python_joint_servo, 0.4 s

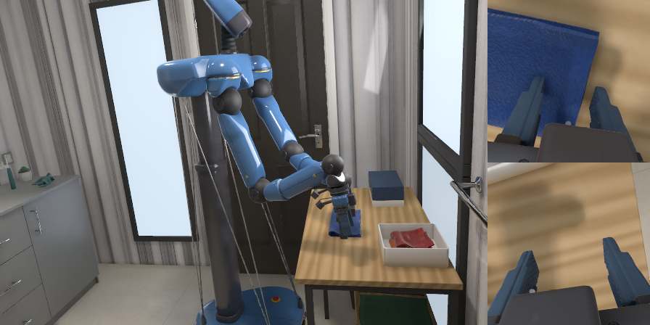R joints 15 12 106 0 -107 -15, 520 -331 127, 20 -5 -98, -1 -100 5, 68. L joints -43 36 49 -5 -91 46, 485 -136 17, -1 13 -99, 5 -99 -13, 49. Torso joints 708. Base. Camera 639 -1604 712, -34 91 -25, 94 32 -11
right.servo_j([0.255, 0.214, 1.858, -0.001, -1.867, -0.254])
right.gripper.move(0.068)
left.servo_j([-0.754, 0.630, 0.859, -0.091, -1.583, 0.812])
left.gripper.move(0.049)
torso.move(0.708)
base.move(0.000, 0.000, 0.000)

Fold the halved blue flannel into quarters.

left.servo_j([-0.756, 0.634, 0.848, -0.112, -1.596, 0.814])
left.gripper.move(0.042)
